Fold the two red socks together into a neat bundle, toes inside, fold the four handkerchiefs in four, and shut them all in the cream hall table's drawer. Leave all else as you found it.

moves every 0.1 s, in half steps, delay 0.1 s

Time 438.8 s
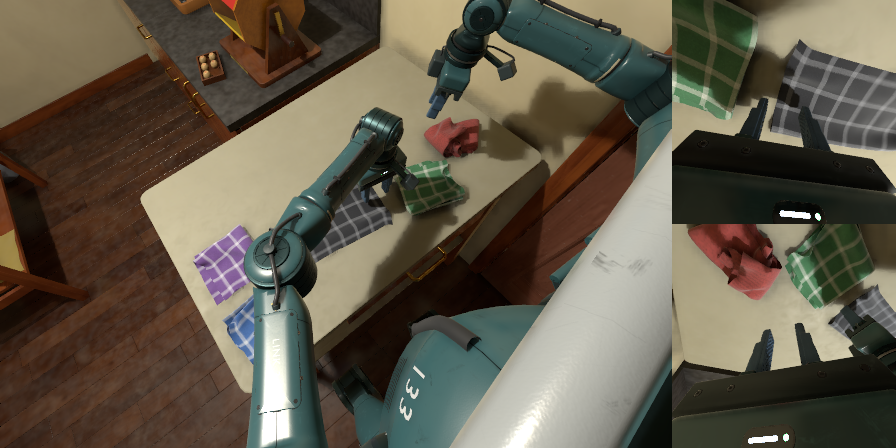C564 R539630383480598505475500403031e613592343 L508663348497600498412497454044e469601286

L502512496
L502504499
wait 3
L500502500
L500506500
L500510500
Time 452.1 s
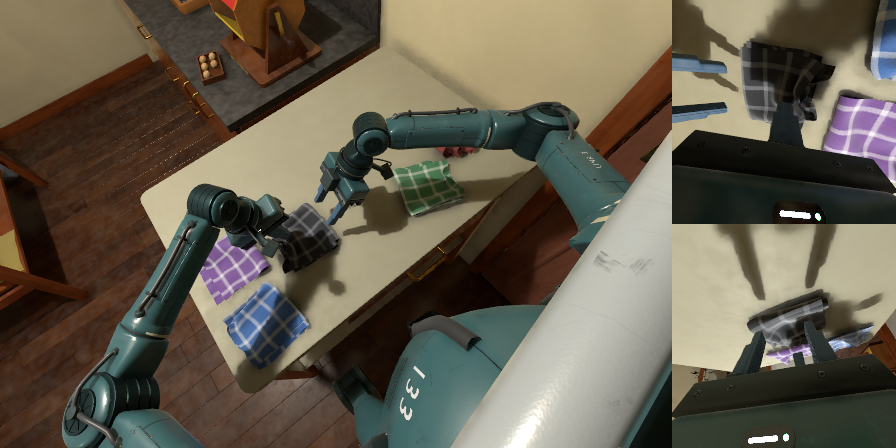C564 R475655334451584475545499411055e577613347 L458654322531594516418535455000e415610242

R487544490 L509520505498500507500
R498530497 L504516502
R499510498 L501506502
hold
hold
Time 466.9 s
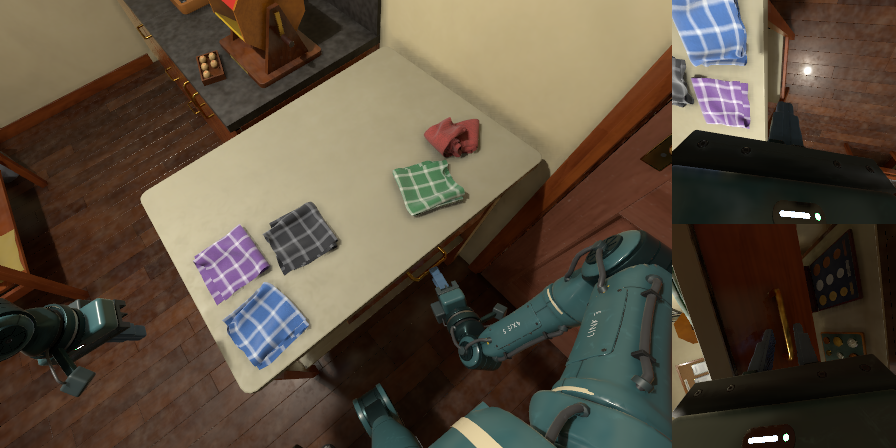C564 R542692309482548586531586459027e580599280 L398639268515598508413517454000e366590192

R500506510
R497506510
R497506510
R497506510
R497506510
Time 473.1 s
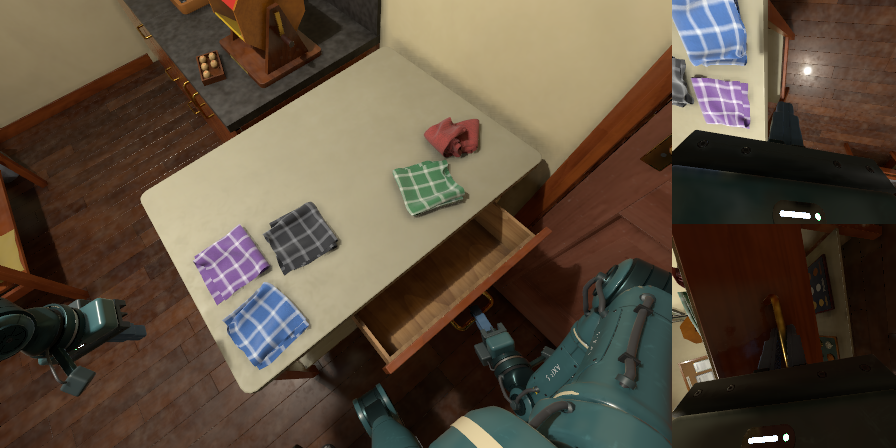C564 R563697288481547586531586460010e584605272 L398639269515598508413517453000e366590192

R512500483
R512500483
R512500483
R512500483
R512500483
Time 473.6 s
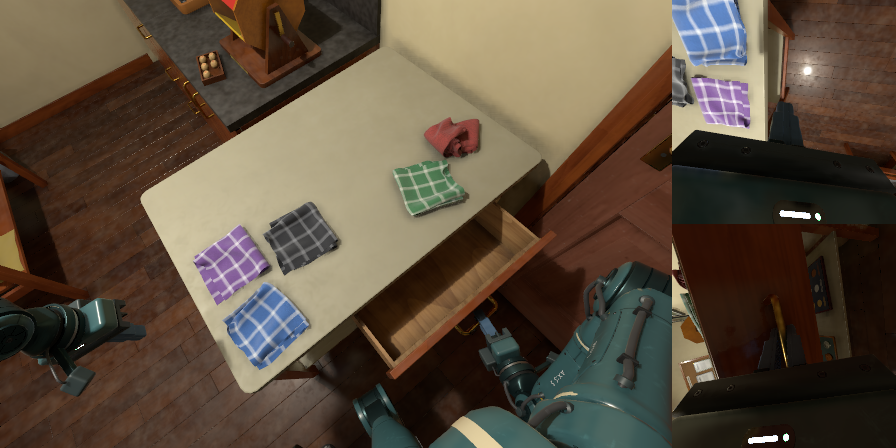C564 R565697285481547586531586460010e585606272 L398639269515598508413517453000e366590192

R512500483
R512500483499500498500
R512500483
R512500480
R512500480
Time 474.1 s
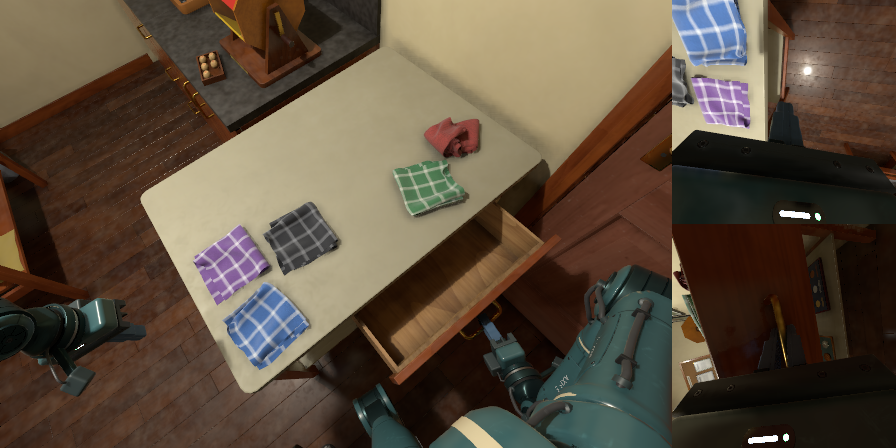C564 R567697283481547586532586460010e585606271 L398639269515598508413517453000e366590192

R512500483
R511500484
R511500484
R512500483
R511500481
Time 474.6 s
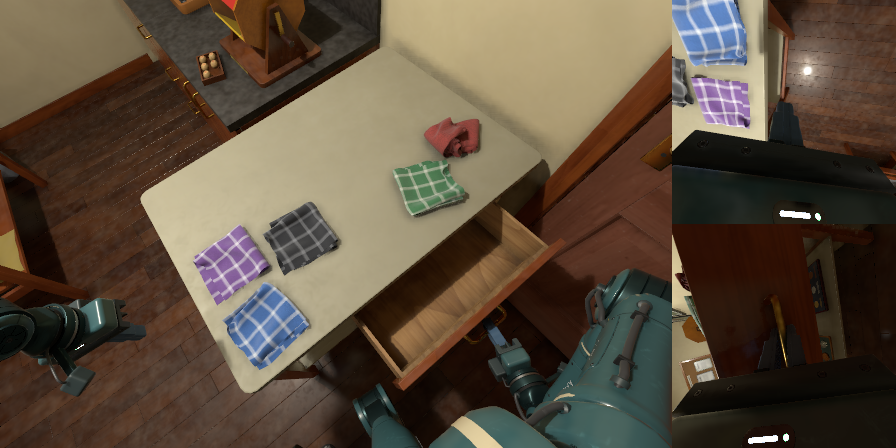C564 R569697280481547586532586460010e585607270 L398639269515598508413517453000e366590192

R511500481
R512500483
R512500483
R512500483
R512500483
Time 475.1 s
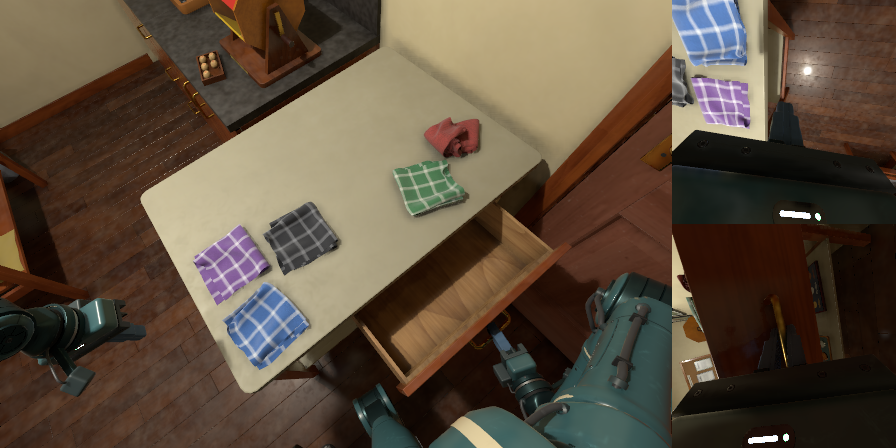C564 R571697278481547586532586460010e586608269 L398639269515598508413517453000e366590192

R512500483
R512500483
R512500483
R512500483
R512500483
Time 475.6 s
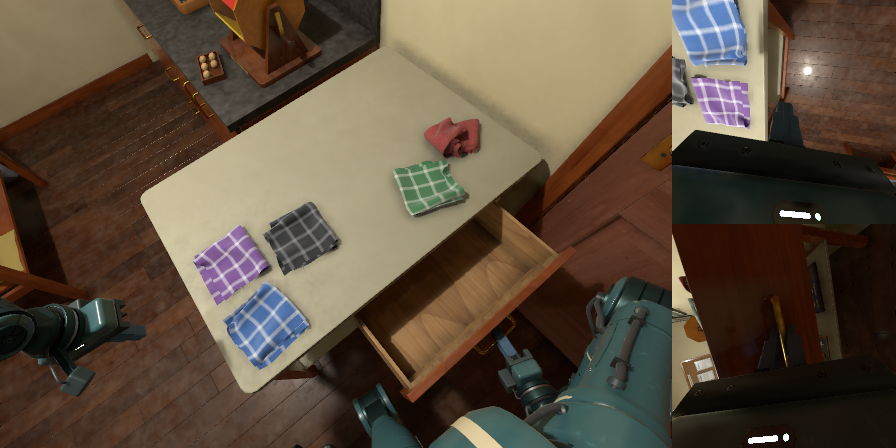C564 R573697275481547587532586460010e586609268 L398639269515598508413517453000e366590192

R511500484
R511500484
R512500483
R511500481
R512500483
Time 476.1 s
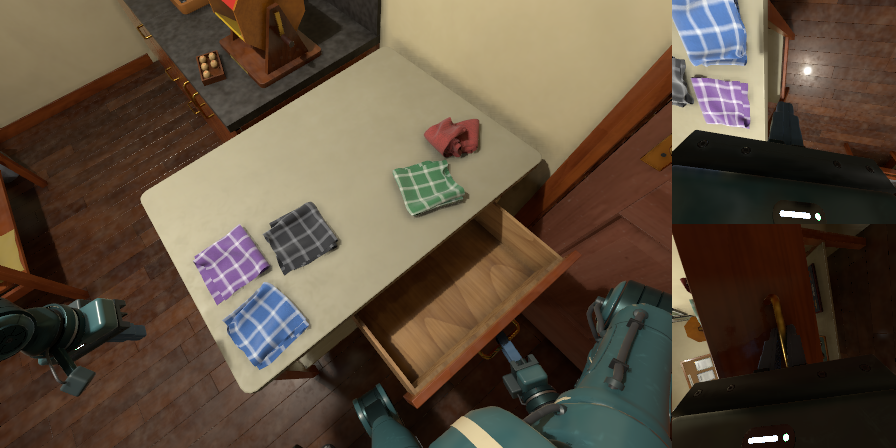C564 R575697273481546587532586461010e586610267 L398639269515598508413517453000e366590192

R511500484
R511500484
R512500483
R511500481
R511500481
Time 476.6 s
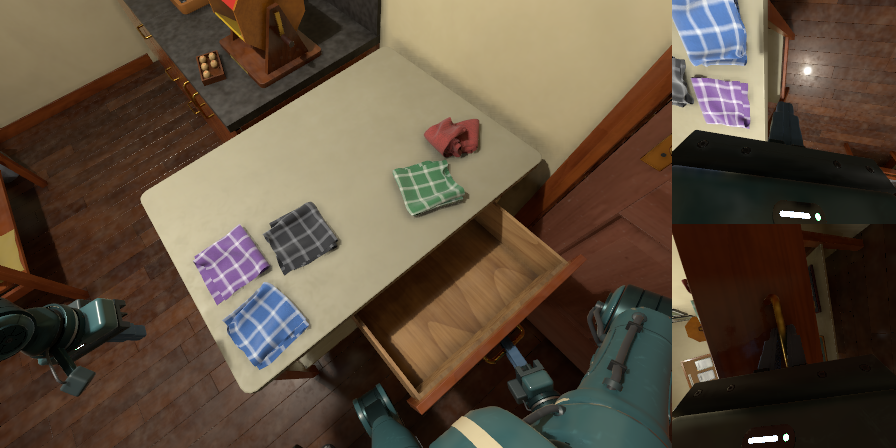C564 R577697270481546587532586461010e586611266 L398639269515598508413517453000e366590192

R511500484
R511500484
R512500483
R511500481
R511500481
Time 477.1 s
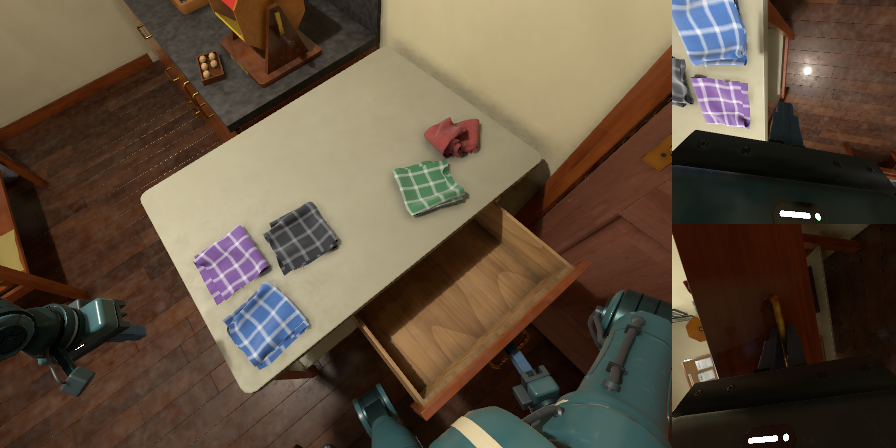C564 R579697268481546587532586461010e587612264 L398639269515598508413517453000e366590192

R511500484
R511500484
R511500481
R511500481
R511500481
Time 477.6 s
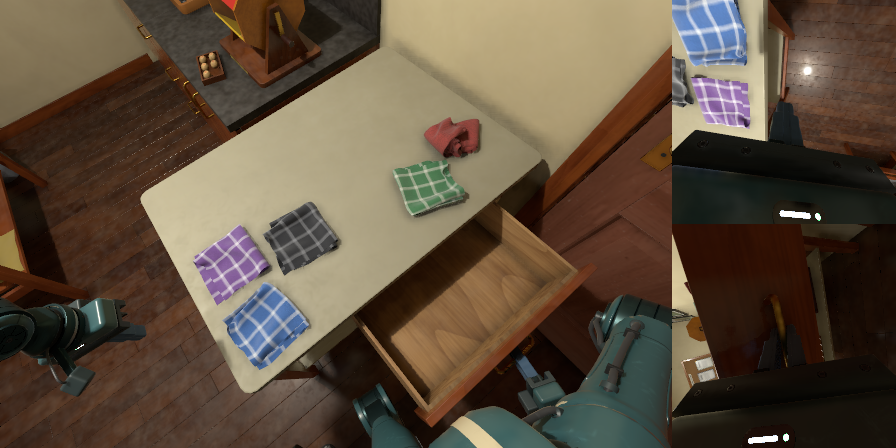C564 R581697265481546587532586461010e587613263 L398639269515598508413517453000e366590192

R511500484
R511500484
R511500481
R511500481
R509500483
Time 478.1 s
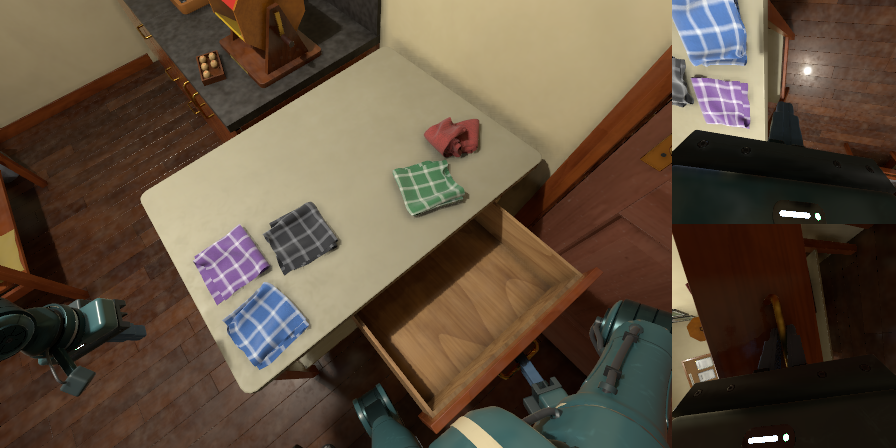C564 R582697262481546587532586461010e587614261 L398639269515598508413517453000e366590192

R511498484
R511498481
R511498481
R509498483
R511498484
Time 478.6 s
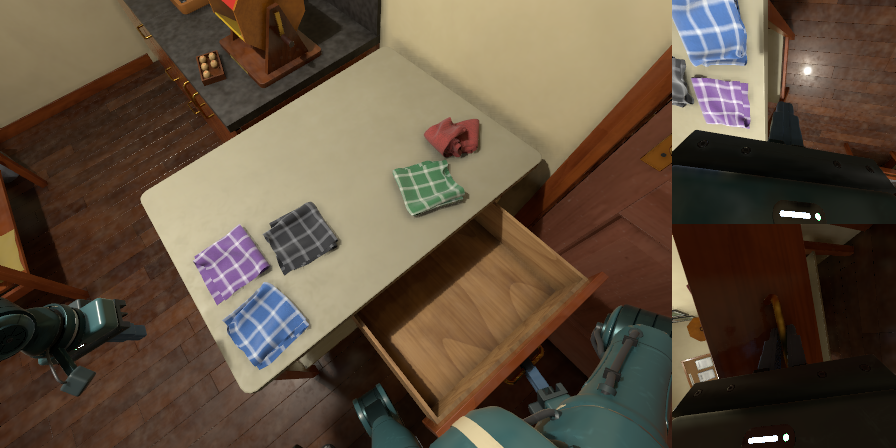C564 R584698260481547586532586460010e587614260 L399639269515598508413517453000e366590192

R509498483
R511498481
R511498481
R509498483
R511498484
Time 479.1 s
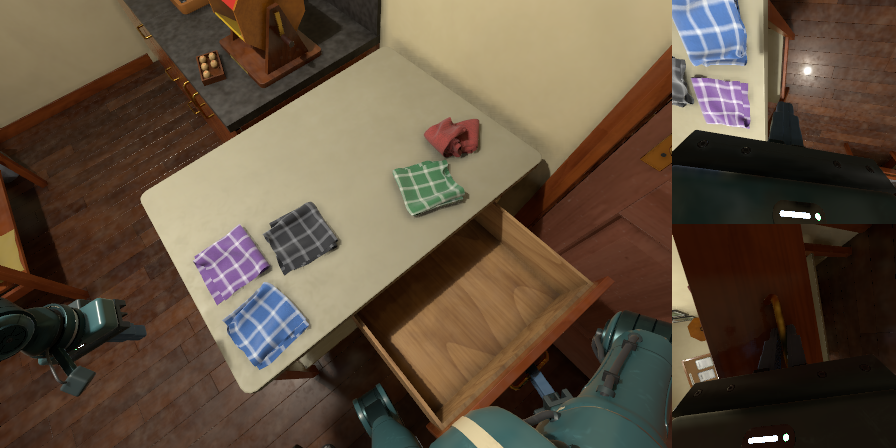C564 R586698257481547586532586460010e587615258 L398639269515598508413517453000e366590192

R509498483
R509498485
R506498488
hold
hold
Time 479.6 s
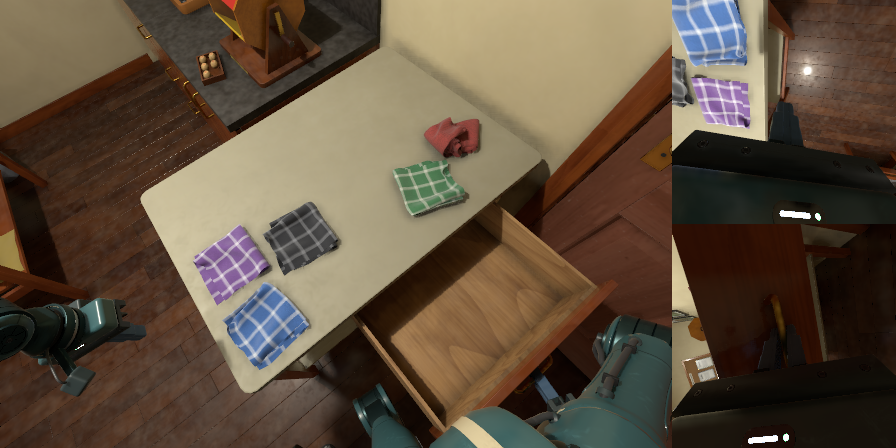C564 R587698256481547586532586460010e588616257 L398638268515598508413517454000e366590192

R500500500500500500500
hold
hold
hold
R500500500500500500518
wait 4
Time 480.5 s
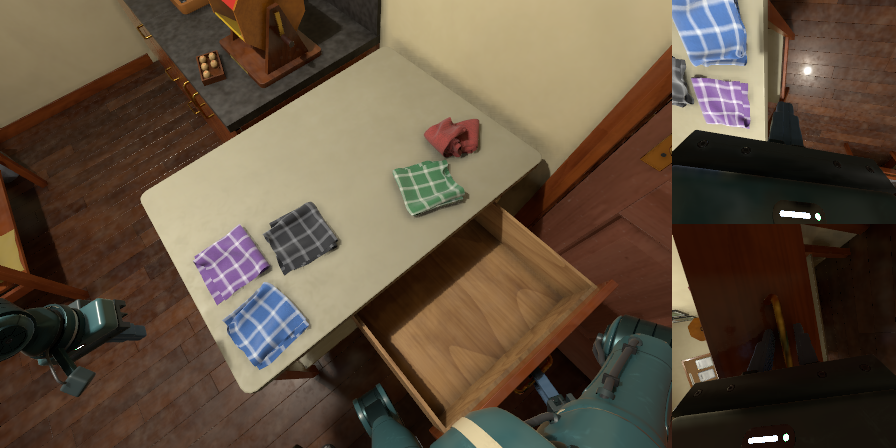C564 R587698256481547586532586460028e588616257 L398639268515598508413517454000e366590192

hold
R509478460489504493500e519478492
R520456428481506489503e539454485
R534432453487510487500e544434494
R541418501497514487500e534424514
R546412523503518485500
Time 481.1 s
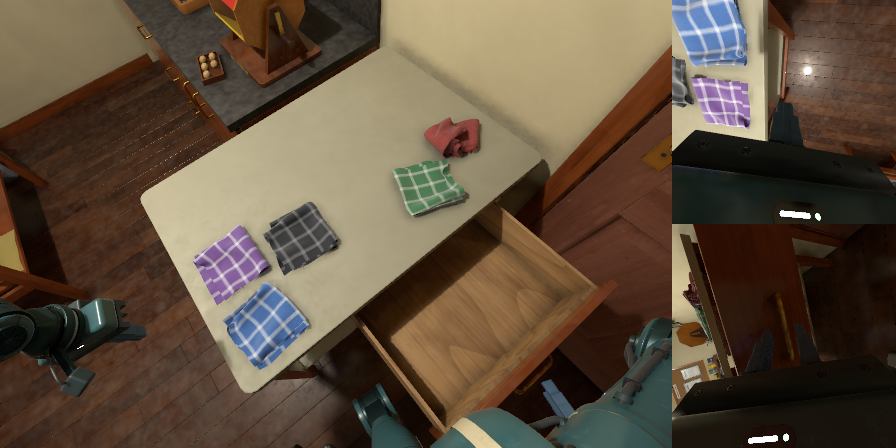C564 R592689246489555583535580452031e594608255 L398639268515598508413517454000e366590192

R544412527506520485500
R535420541513522490500
R528428559521524494503
R520436571524524494500
R509446574522522496500
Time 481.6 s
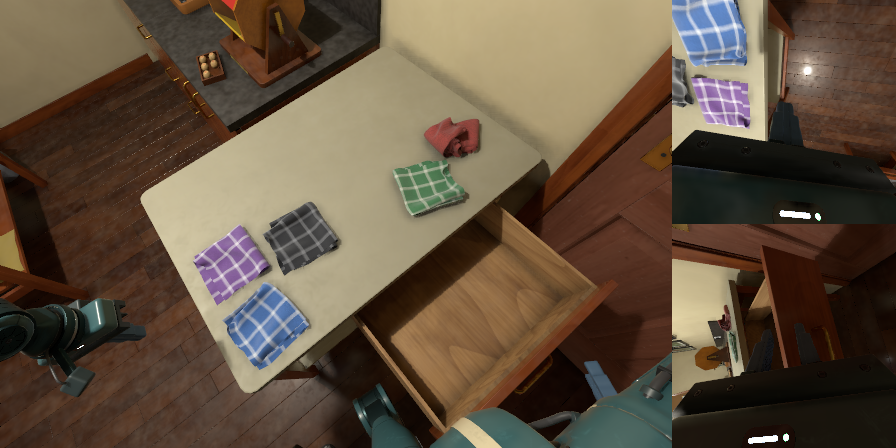C564 R602667257511548587534581452034e598589263 L398639268515598508413517453000e366590192

R489468580516516498500
R468490586509508498500
R458498589504504499500
R455500588504504499503
R455500588504506499500
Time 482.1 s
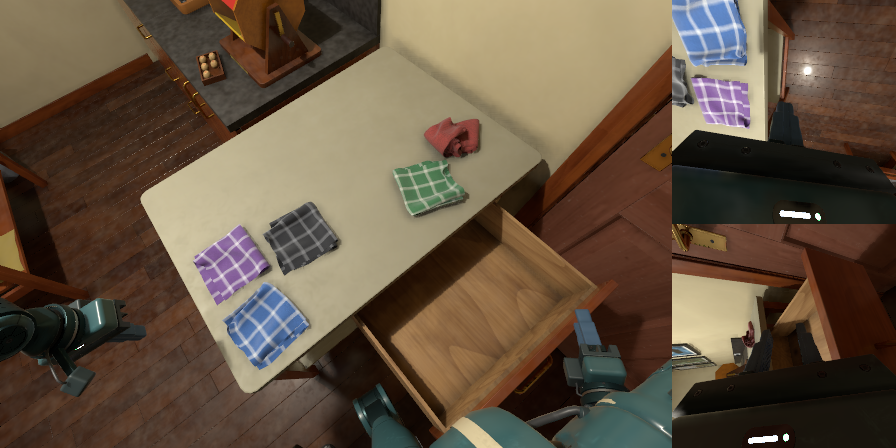C564 R597659279524536590530585458034e596577268 L398639268515598508413517453000e366590192

R455500588
R454496587497504500500
R449494581493504501500
R442488578487504503500
R438484573480502503503
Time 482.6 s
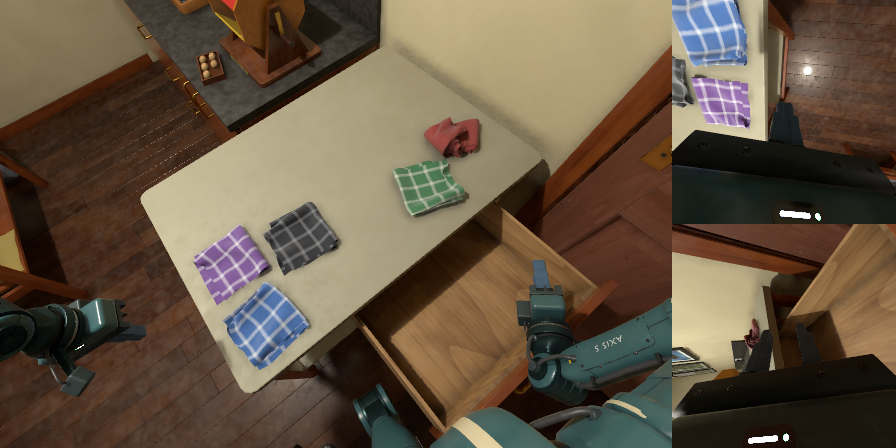C564 R584658302529536589529585456035e595571269 L398638268515598508413517454000e366590192

R438482571478502504500
R437484569478502504500
R437484569478502504500
R441484564476504506500
R448488551475508510500
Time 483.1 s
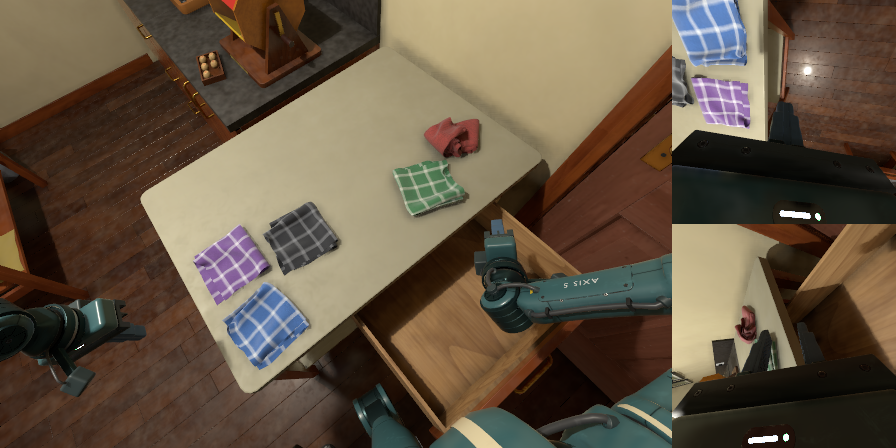C564 R567654321530554579524576439038e595565269 L398639268515598508413517454000e366590192

R460494534475512514500
R478498514484508512500
R492500503
hold
hold
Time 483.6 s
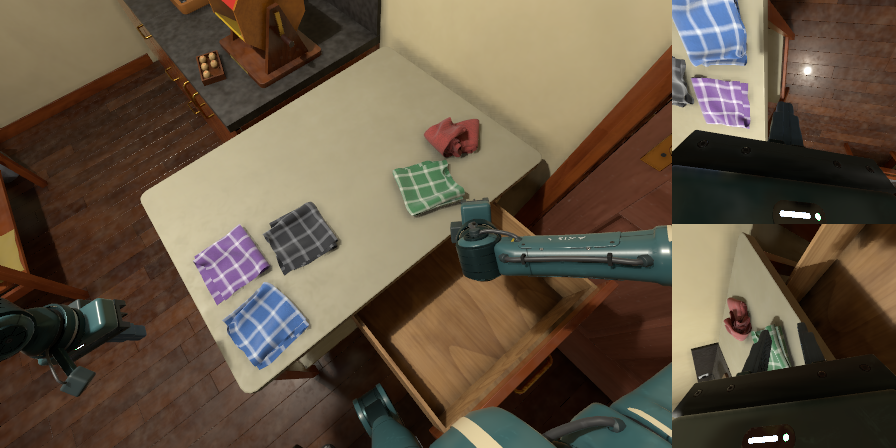C564 R558652329529569567514566426038e595567270 L398639268515598508413517454000e366590192

hold
R486500511488508507500
R469496522477514516500
R460494526472516519500
R461494525472516519503
R458494525472516519500
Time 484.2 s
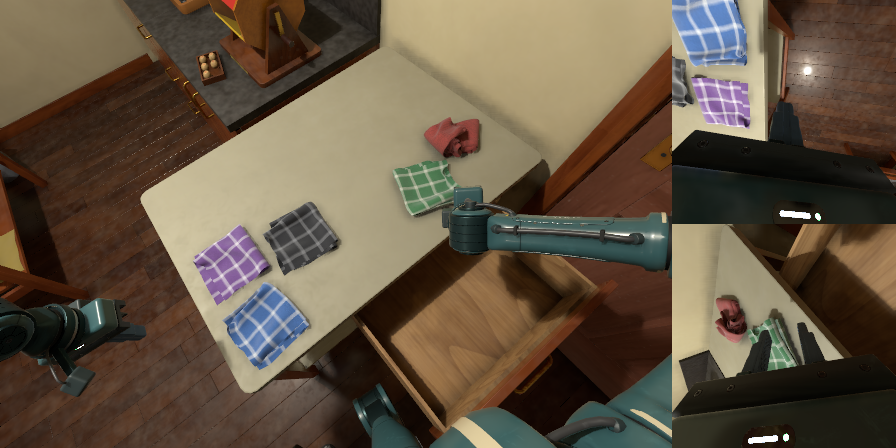C564 R553652333527579554502556417038e594570271 L398639268515598508413517453000e366590192

R458494525472514519500
R460494524472514519500
R460494524472516519500
R460494524474518518500e466540531
R462496522478520517500
